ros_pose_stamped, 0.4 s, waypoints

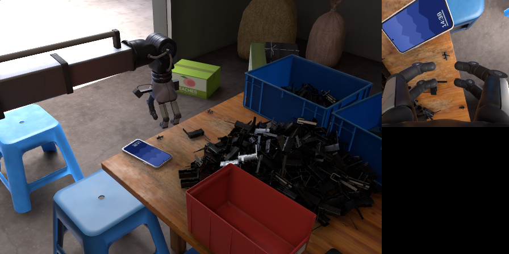R 131 772 559, 0 0 -100, -97 25 0, 32, tips 18 -24 131, 18 24 131, -18 24 131, -18 -24 131. Camera 910 156 1185, -61 57 -55, 68 73 0
pose: {position: {x: 0.1308, y: 0.7718, z: 0.5586}, orientation: {x: -0.612, y: 0.791, z: 0.000, w: 0.001}}
gripper: {position: 0.0316}
thumb: {thumb_x: 0.0184, thumb_y: -0.0237, thumb_z: 0.1311}
index: {index_x: 0.0184, index_y: 0.0240, index_z: 0.1307}
middle: {middle_x: -0.0184, middle_y: 0.0240, middle_z: 0.1307}
ring: {ring_x: -0.0184, ring_y: -0.0241, ring_z: 0.1309}

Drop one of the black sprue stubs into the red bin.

pose: {position: {x: 0.1310, y: 0.7718, z: 0.5134}, orientation: {x: -0.612, y: 0.791, z: 0.000, w: 0.001}}
index: {index_x: 0.0184, index_y: 0.0236, index_z: 0.1310}
middle: {middle_x: -0.0184, middle_y: 0.0236, middle_z: 0.1310}
ring: {ring_x: -0.0184, ring_y: -0.0237, ring_z: 0.1312}
